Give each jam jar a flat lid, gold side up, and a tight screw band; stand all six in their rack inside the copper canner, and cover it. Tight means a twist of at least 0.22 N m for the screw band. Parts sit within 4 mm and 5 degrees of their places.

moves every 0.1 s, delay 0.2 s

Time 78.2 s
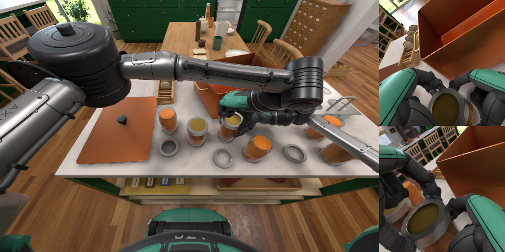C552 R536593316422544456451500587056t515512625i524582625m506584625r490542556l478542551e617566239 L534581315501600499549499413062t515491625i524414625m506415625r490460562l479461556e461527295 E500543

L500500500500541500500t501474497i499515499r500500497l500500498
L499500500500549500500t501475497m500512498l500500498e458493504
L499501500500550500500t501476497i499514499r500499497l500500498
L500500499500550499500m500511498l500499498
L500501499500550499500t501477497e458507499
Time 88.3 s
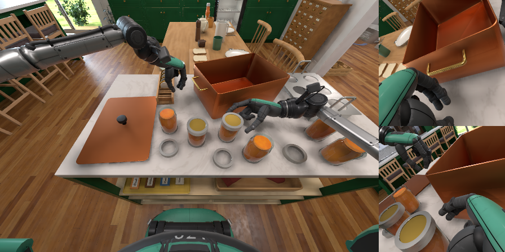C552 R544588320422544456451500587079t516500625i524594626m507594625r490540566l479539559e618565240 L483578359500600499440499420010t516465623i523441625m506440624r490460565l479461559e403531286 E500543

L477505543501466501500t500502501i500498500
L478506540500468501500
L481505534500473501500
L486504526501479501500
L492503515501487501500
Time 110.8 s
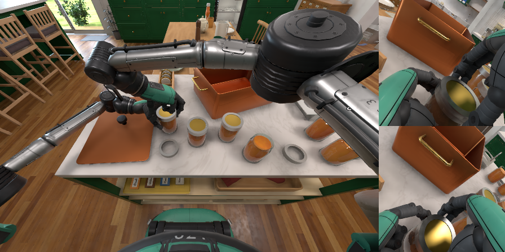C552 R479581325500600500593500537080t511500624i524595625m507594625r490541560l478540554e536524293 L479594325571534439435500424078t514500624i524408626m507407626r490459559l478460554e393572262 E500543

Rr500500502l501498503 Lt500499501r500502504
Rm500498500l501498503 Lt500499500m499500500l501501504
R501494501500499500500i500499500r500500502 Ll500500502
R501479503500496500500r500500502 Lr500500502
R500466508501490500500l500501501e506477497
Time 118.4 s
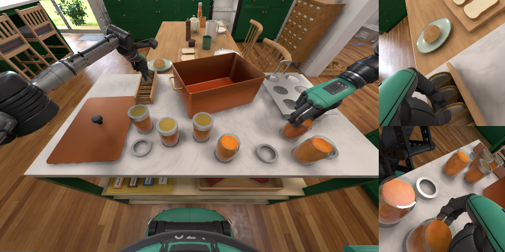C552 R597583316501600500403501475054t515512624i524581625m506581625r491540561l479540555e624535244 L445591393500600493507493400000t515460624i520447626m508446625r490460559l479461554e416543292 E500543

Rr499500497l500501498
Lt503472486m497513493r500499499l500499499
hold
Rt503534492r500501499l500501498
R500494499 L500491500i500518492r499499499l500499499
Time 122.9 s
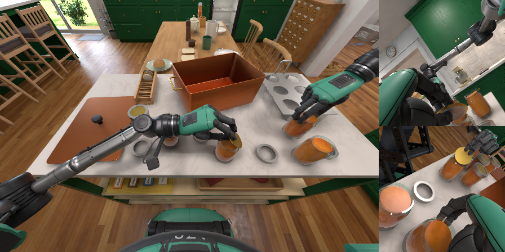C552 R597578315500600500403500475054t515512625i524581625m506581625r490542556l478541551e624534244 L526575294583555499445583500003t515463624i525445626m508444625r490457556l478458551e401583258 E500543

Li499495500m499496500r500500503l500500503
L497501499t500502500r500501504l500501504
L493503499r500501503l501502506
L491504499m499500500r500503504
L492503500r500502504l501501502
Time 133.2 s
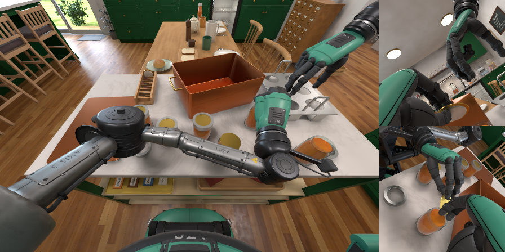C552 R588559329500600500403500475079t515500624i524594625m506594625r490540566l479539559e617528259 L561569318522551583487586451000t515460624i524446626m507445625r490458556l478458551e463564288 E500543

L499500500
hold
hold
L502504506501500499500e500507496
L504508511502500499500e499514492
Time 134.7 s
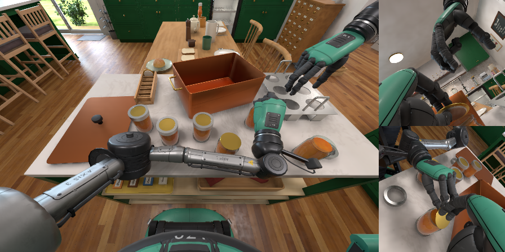C552 R588560329500600500403500475079t515500624i524594625m506594625r490540566l479539559e617528259 L563575325523547585488588455004t515462625i524445626m507443625r490458556l478458551e463575282 E500543

Lm500497500r500503503
Lr500502506l501502505
L499500497l501501504e498505497
L498500495l501502504e498509494
L498501494r500500502l500500504e498510493
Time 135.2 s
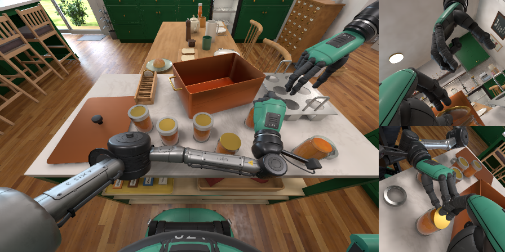C552 R588560329500600500403500475079t515500624i524594625m506594625r490540566l479539559e617528259 L563576324523547585487588455011t515466624i524440626m507440625r490460562l478460555e463575281 E500543

L499501495r500500502e498507494
L499502495r500500502l501500502
L499502496r500500502l501500501
L499503496r500500502
L499503496
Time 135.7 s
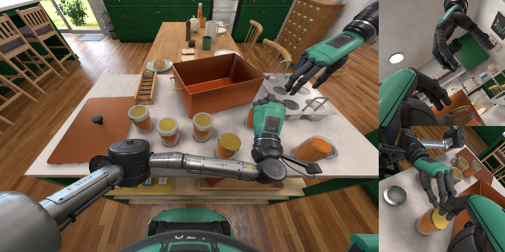C552 R588560329500600500403500475079t515500624i524594625m506594625r490540566l479539559e617528259 L562577322523547585488588455011t515466625i524440626m507440625r490460564l479461559e462579279 E500543

L499503496e498506496
L499503496t500501500e498509494
L498503495e498509493
L498501493t499508500i500496499m500495500e498508494
L497499491t499513500i500492499m500492500e498505496
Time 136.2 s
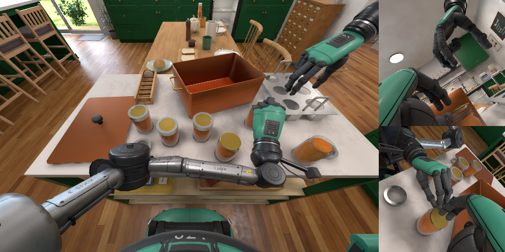C552 R588560329500600500403500475079t515500624i524594625m506594625r490540566l479539559e617528259 L561578320524547585488588455011t515465624i524440626m507440625r490460566l479461559e462582276 E500543

L497498491t500508500i500493500
hold
hold
hold
R493510490500493500500t500497500i500503500m500503500 L489493509495499500500t500495500i500505500m500505500
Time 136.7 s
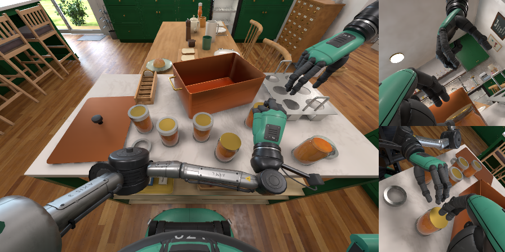C552 R588559329500600500403500475079t515500624i524594625m506594625r490540566l479539559e617528259 L561578317523547585488588455028t515475624i524432625m507432625r490460566l479461559e461583275 E500543

R486521478500486500500 L476487520490497501500e483496508
R480530467500479500500 L464482530485495501500i500505500e476482521
R477534462500476500500 L458479534483493501500t500499500i500501500m500501500e474472527
R475538460499474500500 L455477537481493502500t501494499i499503499m499502499r500500499l500500499e474476522
R475539459499473500500 L454477538480493502500t500501500i500501500m499500500r500500501l500500501e478485513
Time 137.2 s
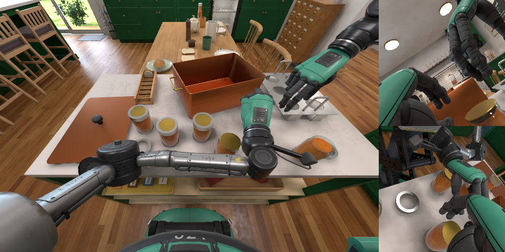C552 R581571318501600501413501450084t515497624i524596625m506596625r490540566l479539559e620532254 L547572328518562576490578438018t515470624i524437625m507437625r490460566l479461559e452577283 E500543

R476538460499473501500 L454478539480492502500t500496499i500503499m500502499r500499500l500500499e482488509
R478534463500475501500 L454477539480492502500t500501501i500499501m500500501r500500501l500500501e486485509
R482528469500480501500 L454479539481493502500t500496500i500501500m500501500r500500499l500500499e488483510
R486521477500485501500 L453481540482494502500t501492498i499503499m500503499r500500497l500500498
R492512487499492500500 L452485540483494502500t500501500i500499500m500499500r500500501l501500500
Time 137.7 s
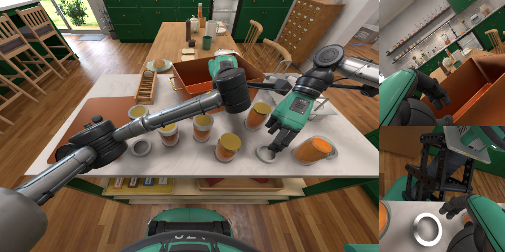C552 R569590299501600501443501418085t515497624i524596625m506596625r490540566l479539559e621536251 L523562348506586551497551414014t515467624i524439625m506438625r490460566l478461559e443569289 E500543

L451489540485494502500r500500501
L451495540488495501500m500498501r500500502
L451500540490496501500l500500501
L451506540493497501500e482489502
L452511539495498501500e483493500
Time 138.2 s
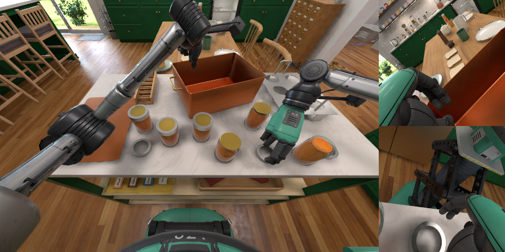C552 R567593295501600500449501414084t515497624i524596625m506596625r490540566l479539559e621536251 L498558368500596527504527404015t515468624i524438625m506438625r490460566l479461559e436561292 E500543

L452515538e486500498
L453519537499499500500
L453522537
L454522537
L454522536
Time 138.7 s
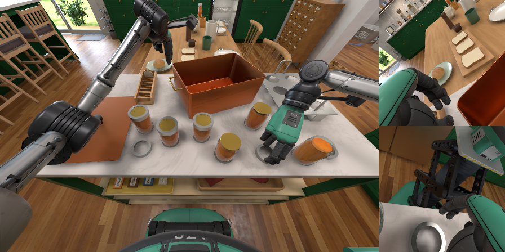C552 R567593295501600500449501414084t515497624i524596625m506596625r490540566l479539559e621536251 L473566388499598521506521402016t515468624i524438625m506438625r490460566l479461560e429560291 E500543

L454522536
L456521535
L460520532
L467516526
L475512520
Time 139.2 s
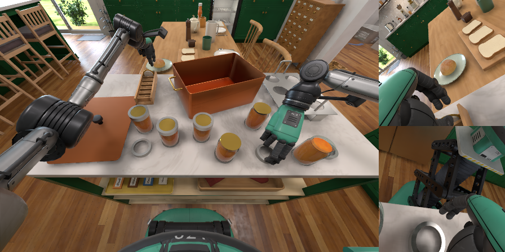C552 R567593295501600500449501414084t515497624i524596625m506596625r490540566l479539559e621536251 L448579407499598521506521402016t515468624i524438625m506438625r490460566l479461560e428555293 E500543

L487506511
L496502504
hold
hold
hold
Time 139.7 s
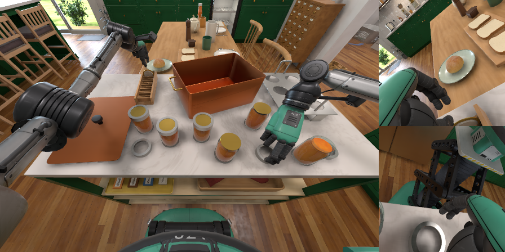C552 R567593295501600500449501414084t515497624i524596625m506596625r490540566l479539559e621536251 L443581412499598522506522403016t515468624i524438625m506438625r490460566l479461560e431550295 E500543

hold
L501500500
L501500501
hold
hold
hold
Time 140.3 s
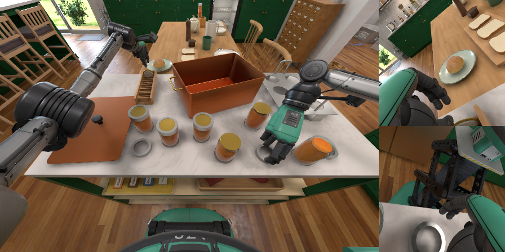C552 R567593295501600500449501414084t515497624i524596625m506596625r490540566l479539559e621536251 L444581412499598522506522403016t515468624i524438625m506438625r490460566l479461560e431550295 E500543

R499510499500500501500 L500505495502501500500
R498520499t500503500i500497500m500497500 L500511492503501500500
R498523499t500505500i500495500m500495500 L499517492503501500500
R499519500t500505500i500495500m500495500 L500517495t500498500i500503500m500502500
R500512500t500505500i500495500m500495500 L500517497501500500500t500496500i500505500m500505500
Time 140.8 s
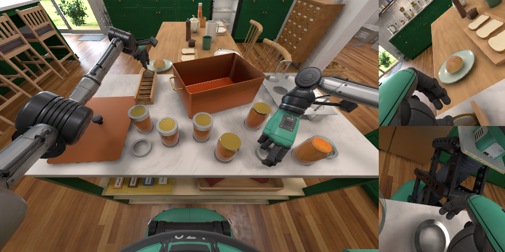C552 R566599295500600500449500414079t515500624i524594625m506594625r490540566l479539559e621538252 L444585410499597525505525403016t515468624i524438625m506438625r490460566l479461560e427557292 E500543

Rt500505500i500495500m500495500 L500513500t500496500i500505500
Rt500505500i500495500m500495500 L500507500t500496500i500506500m500505500
Rt500505500i500495500m500495500 Lt500496500i500506500m500505500
Rt500505500i500495500m500495500 Lt500496500i500506500m500505500
Rt500499500i499500500m500495500 L500500500t500496500i500501499m500501500
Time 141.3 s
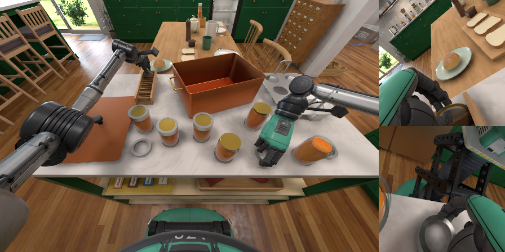C552 R566602295500600500449500414066t515506624i524587625m506587625r490540566l479539559e621539252 L444590409499597526505526404003t515462624i524445626m506445626r490460566l479461560e427560291 E500543

Rt500499500m500495500 Lt500498499i499504498m500501499
Rt500503500i500498500m500499500 Lt500493498i498506498m500504498r500500498l500500498
Rt500511500i500495500m500498500r500500498l500500499 Lt501488495i498509497m500507496r500500497
Rt500517500i500493500m500495500r500500497l501500497 Lt501487495i498509497r500500497l501500497
R500498500t501517499i499492500m500494499r500500497 L500497499t501487495i498509497m499507497r500500497
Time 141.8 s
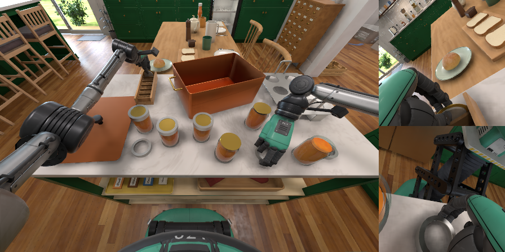C552 R566602295500600500449500414064t515506624i524586625m506585625r490540565l478539559e620539252 L444590409499597526505526404000t515461624i524447626m507446625r490460564l479461558e427560291 E500543

R500486500i499491500m500493499r500500497l501501497 L500483499r500500497l501499497
R500470500m500492499r500500497 L500466498r500500497
R500456499r500500497l500500498e502487497 L500449498504501500500r500500497l500500498e490487502
R500449499r500500497l500500498e501485498 L500442497508501500500t502486495r500499497l500500498e486488501
R500448500 L499440497511500500500
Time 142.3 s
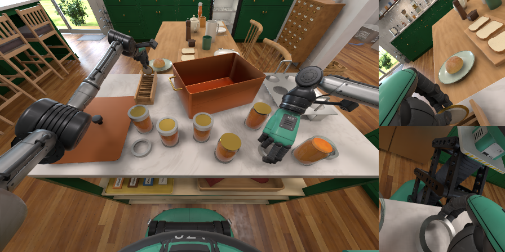C552 R566591295500600501449500414063t515507624i524586625m506585625r490540561l479540555e621536251 L444578409499596528505528404000t515461624i524448626m506447625r490460560l479460555e425557291 E500543

R500451501m500493499r500501497l500501498 L499444498512500499500r500499498l500499498
R500460501 L500453499511500499500
R500469500 L500464499508500499500
R500483500r499501499l500501498 L500480499504500500500r500499499l500499499
hold
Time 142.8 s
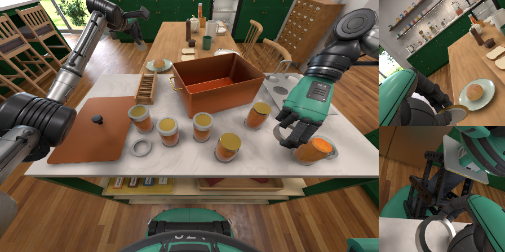C552 R566568295500600501449500414063t515507624i524586625m506585625r491541557l479541552e621531251 L444552409500589545505545411000t515461624i524448626m506447625r490459557l478459552e420553291 E500543

hold
R500500500r500502499 Lr499499499
B500499500
B498496500
B495490500
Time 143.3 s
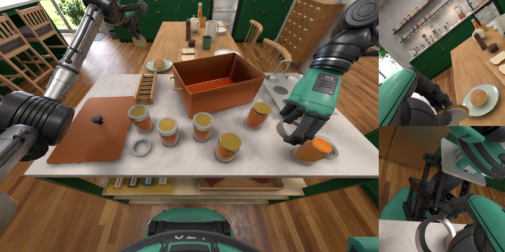C552 R566567295500600500449500414063t515507624i524586625m506585625r490543556l478542551e621531252 L444550409500589546505546411000t515461624i524448626m506447625r490458556l478458551e420553291 E500543

B491483500
L503497498501500500500 B487476500
B484470500
B481464500
B478460500
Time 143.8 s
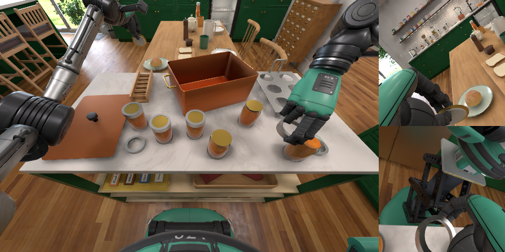C552 R566567295500600500449500414063t515507624i524586625m506585625r490543556l478542551e619531253 L444550409500588547505547412000t515461624i524448626m506447625r490458556l478458551e418553292 E500543

B476457500
B475454500
B475452500
B475452500
B475454500
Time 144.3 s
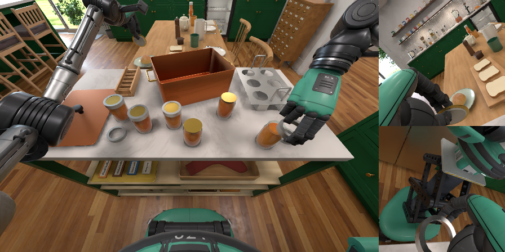C552 R566567295500600500449500414063t515507624i524586625m506585625r490543556l478542551e621531252 L444550409500588547505547412000t515461624i524448626m506447625r490458556l478458551e420553291 E500543

B476456500
B478459500
L499500500 B480463500
B483469499
B487475499
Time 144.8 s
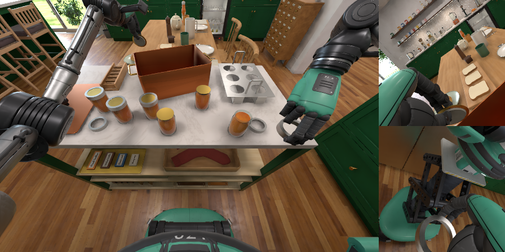C552 R566567295500600500449500414063t515507624i524586625m506585625r490543556l478542551e619531253 L444550409500588547505547412000t515461624i524448626m506447625r490458556l478458551e418553292 E500543

B490482500
B494489501
hold
hold
hold
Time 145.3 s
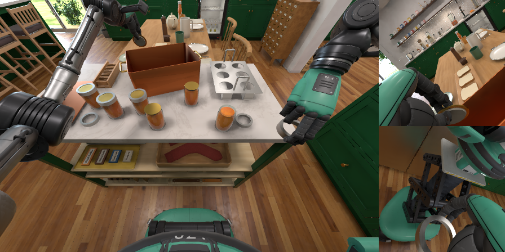C552 R566567295500600500449500414063t515507624i524586625m506585625r490543556l478542551e621531252 L444550409500588547505547412000t515461624i524448626m506447625r490458556l478458551e419553291 E500543

hold
hold
hold
hold
hold
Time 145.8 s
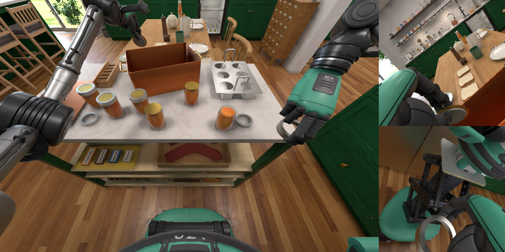C552 R566567295500600500449500414063t515507624i524586625m506585625r490543556l478542551e621531252 L444550409500588547505547412000t515461624i524448626m506447625r490458556l478458551e419553291 E500543

R500484500 L503485498500500501500
R500468500 L508471494499500503500
R500459500 L520475486499500506500
R500459499e497483505 L531491479498500509500
R500458500t502515499e495469501 L538501476498500511500e504504500
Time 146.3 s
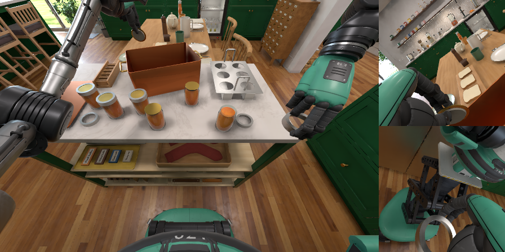C552 R566554295500600500449500414063t515507624i524586625m506585625r490543556l478542551e620529253 L449543405495589546502546411000t515461624i524448626m506447625r490458556l478458551e421550292 E500543

R500458500e494458497 L540505474499499512500e507507500
R500458500e491452493 L541506471501499512500
R500461500e488452491 L544509466502500511500
R500466500e486455489 L548509462504500511500
R500478500e489469491 L549512460505500510500
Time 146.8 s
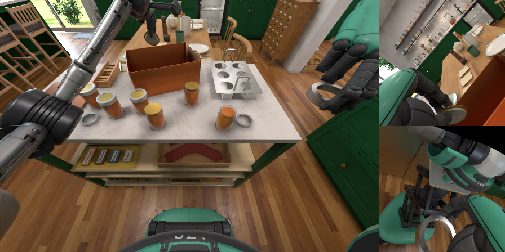C552 R566535295500600500450500414063t516507624i524586625m506585625r490543556l478542551e616508251 L467545392478586547495547412000t515461624i524448626m506447625r490458556l478458551e425554292 E500543

R501490500 L550511459506501508500
L549511457508502506500
L548511456509502504500
L545511455510502501500
L544510454510503499500e515513496
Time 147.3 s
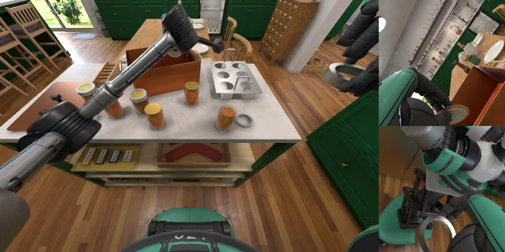C552 R566529295500600500449500414063t516507624i524586625m506585625r490543556l478542551e613500249 L491550370469575558486557419000t515461624i524448626m506447625r490458556l478458551e431562291 E500543

L542511452510504498500e515512496
L541510451511504496500e517513495
L540511451511504494500e519516493
L539510450511505492500e520516492
Rt500515499 L537510448511505489500t503486495m500506498e520516491
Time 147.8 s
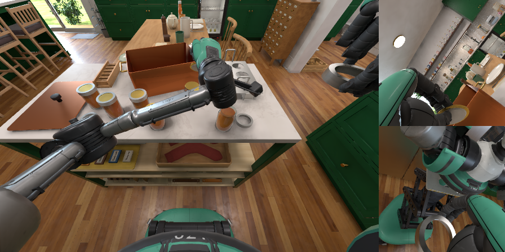C552 R566530295500600500450500414063t516507624i524586625m506585625r490543556l478542551e613500249 L513554346477563574485573433000t515461624i524448626m506447625r490458556l478458551e440569288 E500543

L534511447510506487500e521516490
L530515450509506487500e519516488
L526521456508505488500e517525480
L518526470505503491500e510528476
L509529485502502495500e503528475
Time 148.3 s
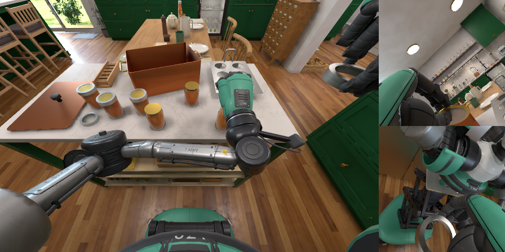C552 R566529295500600500450500414063t516507624i524586625m506585625r490543556l478542551e613500249 L532562319499551586498586449000t515461624i524448626m507447626r490458556l478458551e449579282 E500543

L503522496e498519482
Le498509491
hold
hold
hold
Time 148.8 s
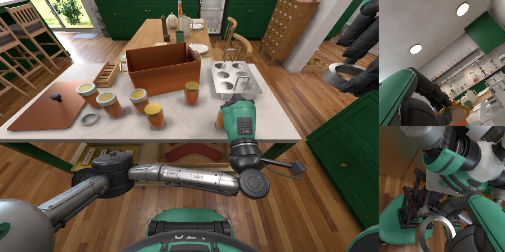C552 R566530295500600500450500414063t516507624i524586625m506585625r490543556l478542551e613500249 L533570317501550586500586450000t515461624i524448626m507447626r490458556l478458551e450587274 E500543

hold
L499500499
hold
hold
L499499500
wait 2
L501503504502500500500
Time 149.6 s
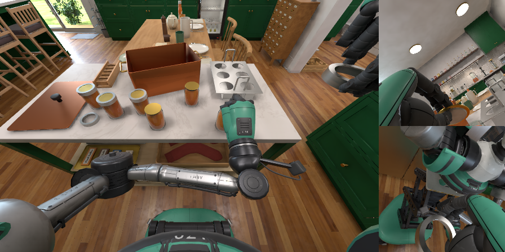C552 R566530295500600500450500414063t516507624i524586625m506585625r490543556l478542551e613500249 L533570316501550586499586450000t515461624i524448626m507447626r490458556l478458551e449587274 E500543

L503506509504500500500
L503508510504500500500
Rt499515499 L502508509503500500500
L501507506m499506496
L501505503501500500500t502489496i499506497m499505497
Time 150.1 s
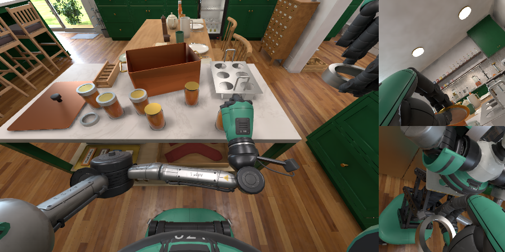C552 R566530295500600500450500414063t515507624i524586625m506585625r490543556l478542551e613500249 L534572320501546589499589454000t515461624i524448626m507447626r490458556l478458551e449587274 E500543

L500503501t501496499i500502499m500502499
L500500501t500501500i500499500m500499501
Lt500501500i499499500m500498500
Rt502515499 Lt500502500i500498500m500498500
Lt500502500i500497500m500498500
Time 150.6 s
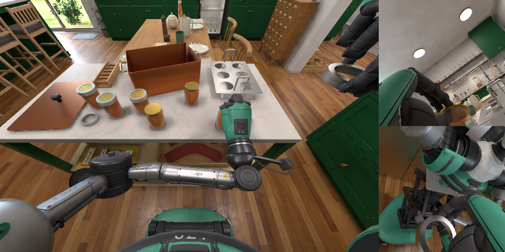C552 R566530295500600500450500414063t514507624i524586625m506585625r490543556l478542551e613500249 L534574321501545589499589455003t515463624i524446626m507445626r490458556l478458551e448587274 E500543

Lt500505500i500494500m500494500r500501501l500501501
Lt500504500i499494500r501503503l500501504
L500501499t500501500m500497500r500502506l500501503
L500504498i500499500l501501505
L500506496r500500503l501501504
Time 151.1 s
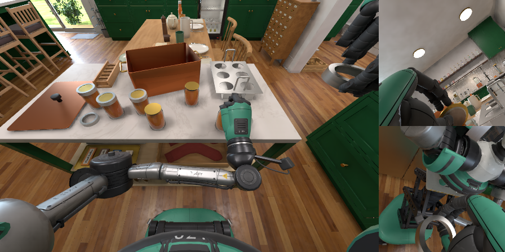C552 R566530295500600500450500414063t515507624i524586625m506585625r490543556l478542551e613500249 L534574321501545589499589455013t515468624i523440626m507439626r490460559l478460554e448587274 E500543

L500505495r500500502l501501504
L500503495r500500502
L500502495r500500502
L500502495r500500502l500500501
L500502495r500500502
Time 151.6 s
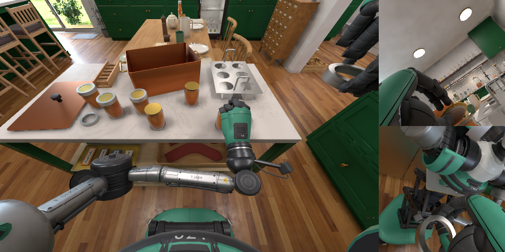C552 R566530295500600500450500414063t515507624i524586625m506585625r490543556l478542551e613500249 L534576319501545589499589455012t515467624i524440626m507440626r490460564l479461559e448588273 E500543

L500503496
L500503496
L500503496
L500502495
L500500493t500505500i500495500m500495500
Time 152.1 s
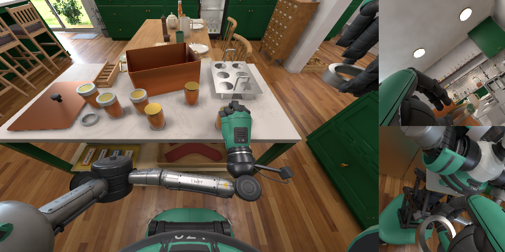C552 R566530295500600500450500414063t515507624i524586625m506585625r490543556l478542551e613500249 L534578317501545589499589455012t515467624i524440626m507440626r490460566l478461560e449589272 E500543

L500498490t500508500i500492500m500492500
L499498490
hold
L500499499
hold
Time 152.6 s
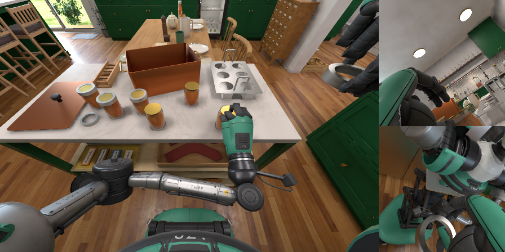C552 R566530295500600500450500414063t515507624i524586625m506585625r490543556l478542551e613500249 L534577313501545589499589455028t515474624i524432626m507432626r490460566l478461560e449590271 E500543

hold
L502503502494498500500t500504500i500496500m500496500
L505506504488495500500t500505500i500495500
L506508505486494499500t500504500
L506508505487495499500
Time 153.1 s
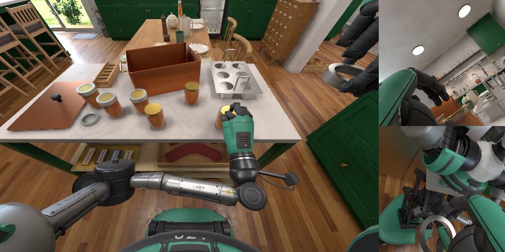C552 R566530295500600500450500414063t515507624i524586625m506585625r490543556l478542551e613500249 L535579314497555584502584446035t515478624i524428626m507428626r490460566l478461560e452591269 E500543

L504509503490497500500
L502509502494498500500
L500506500
L500502500
L499500501m500499499
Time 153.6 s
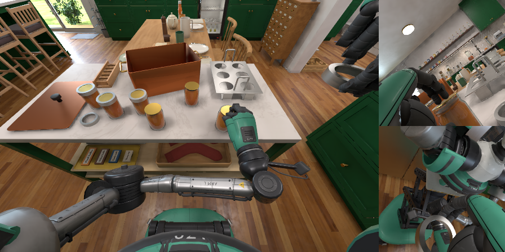C552 R566530295500600500450500414063t515507624i524586625m506585625r490543556l478542551e613500249 L536584315494564576505577436037t515479624i524427626m507428626r490460566l478461560e457592266 E500543

L499500502
L499500502
L499500502
L498500503
L498500503
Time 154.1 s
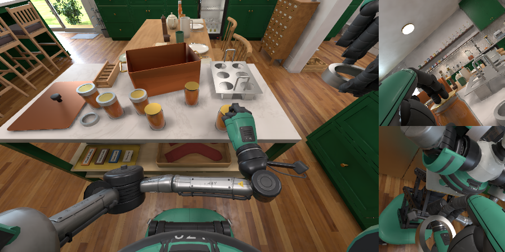C552 R566530295500600500450500414063t515507624i524586625m506585625r490543556l478542551e613500249 L536584316494564576505577436038t515479624i524427626m507427625r490460566l478461560e457592267 E500543

L499500503
L499500502
hold
L500498500
L500493499
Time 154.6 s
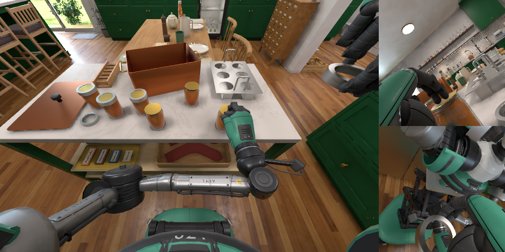C552 R566530295500600500450500414063t515507624i524586625m506585625r490543556l478542551e613500249 L535584317494564576505577436038t515479624i524427626m507427625r490460566l478461560e456592267 E500543

L500487496
L501485492
L501487489
L501492491
hold
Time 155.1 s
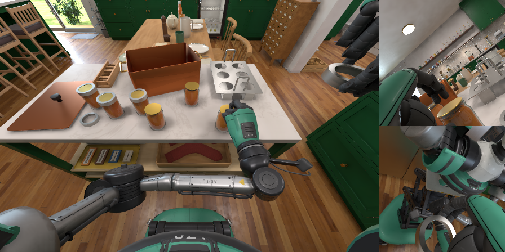C552 R566530295500600500450500414063t515507624i524586625m506585625r490543556l478542551e613500249 L536578314494564576505577436038t515479624i524427626m507427625r490460566l478461560e458591267 E500543

Rt502516499i498491499m501493499
hold
hold
Le498491512
Le497482523
